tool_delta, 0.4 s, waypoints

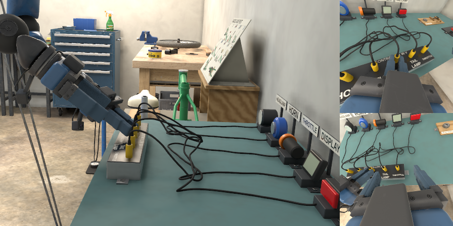R -131 194 777, 77 63 8, 10 0 -100, 94. L -86 275 911, 77 43 -48, -53 0 -85, 13. Base. Camera 1201, 1 25 97, 100 -4 0

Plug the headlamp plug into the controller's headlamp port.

R501500501500500500501 L482499506500495500487 B500500500
